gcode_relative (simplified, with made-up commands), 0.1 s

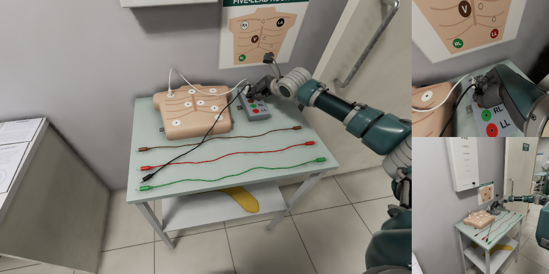R 712 -299 58, 37 54 -76, 79 -61 -5, 8, tips 17 30 124, 16 61 125, 7 44 65, -10 41 57, -21 41 51. Base. Head -10 50. Camera 129 -18 528, 63 -11 -77, -17 -99 0

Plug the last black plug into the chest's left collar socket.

G91 G1 X-1.7 Y-2.2 Z6.8 A0.0 B0.0 C0.0 S7.5
M100 (middle) -0.5 0.0 2.2
M100 (little) -0.2 -0.4 1.5
